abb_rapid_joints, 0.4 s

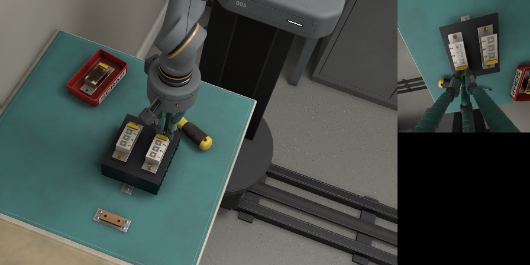R joints 89 -100 47 88 -14 52 146, 477 -76 923, -1 0 -100, 51 -86 0, 11. Torso joints 814. Base. Camera 1113 77 1915, -55 -7 -83, -33 93 14
MoveAbsJ [89.4,-100.3,47.5,87.8,-13.7,52.5,146.4], vmax, fine, tool0;
g_MoveTo 10.7;
Set_torso [813.9];
Set_base [0.0,0.0,0.0];

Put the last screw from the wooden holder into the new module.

MoveAbsJ [89.3,-100.1,48.3,87.6,-13.5,51.8,146.5], vmax, fine, tool0;
g_MoveTo 7.4;
Set_base [0.0,-0.1,0.0];
